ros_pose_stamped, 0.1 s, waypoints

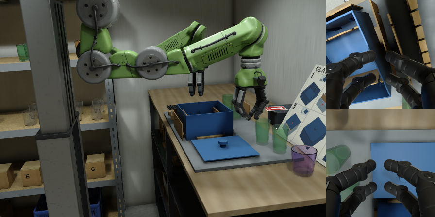R 524 -263 153, 0 0 -100, -100 -3 0, 10, tips 18 -13 147, 18 13 146, -18 12 146, -18 -13 147. L 442 114 149, -4 -12 -99, 38 92 -13, 12, tips 18 14 146, 18 -14 146, -18 -14 146, -18 14 147. Base. Camera 134 -1187 452, 12 96 -26, 99 -14 -5
right_pose: {position: {x: 0.5235, y: -0.2626, z: 0.1535}, orientation: {x: -0.716, y: 0.698, z: -0.002, w: 0.001}}
right_gripper: {position: 0.0097}
right_thumb: {thumb_x: 0.0185, thumb_y: -0.0132, thumb_z: 0.1466}
right_index: {index_x: 0.0184, index_y: 0.0125, index_z: 0.1462}
right_middle: {middle_x: -0.0184, middle_y: 0.0124, middle_z: 0.1464}
right_ring: {ring_x: -0.0184, ring_y: -0.0134, ring_z: 0.1468}
left_pose: {position: {x: 0.4421, y: 0.1142, z: 0.1494}, orientation: {x: -0.194, y: -0.979, z: 0.064, w: 0.010}}
left_gripper: {position: 0.0122}
left_thumb: {thumb_x: 0.0184, thumb_y: 0.0142, thumb_z: 0.1464}
left_index: {index_x: 0.0184, index_y: -0.0140, index_z: 0.1465}
left_middle: {middle_x: -0.0184, middle_y: -0.0139, middle_z: 0.1464}
left_ring: {ring_x: -0.0184, ring_y: 0.0143, ring_z: 0.1469}
base: {forward: 0.0000, left: 0.0000, turn_left: 0.000}

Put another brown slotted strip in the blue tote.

right_pose: {position: {x: 0.5235, y: -0.2630, z: 0.1534}, orientation: {x: -0.716, y: 0.698, z: -0.003, w: 0.001}}
right_gripper: {position: 0.0090}
right_thumb: {thumb_x: 0.0185, thumb_y: -0.0133, thumb_z: 0.1466}
right_index: {index_x: 0.0184, index_y: 0.0128, index_z: 0.1463}
right_middle: {middle_x: -0.0184, middle_y: 0.0117, middle_z: 0.1465}
right_ring: {ring_x: -0.0184, ring_y: -0.0133, ring_z: 0.1469}
left_pose: {position: {x: 0.4539, y: 0.1409, z: 0.1465}, orientation: {x: -0.053, y: -0.995, z: 0.079, w: 0.004}}
left_gripper: {position: 0.0130}
left_index: {index_x: 0.0184, index_y: -0.0155, index_z: 0.1462}
left_middle: {middle_x: -0.0184, middle_y: -0.0154, middle_z: 0.1462}
left_ring: {ring_x: -0.0184, ring_y: 0.0142, ring_z: 0.1469}
base: {forward: 0.0000, left: -0.0001, turn_left: 0.000}
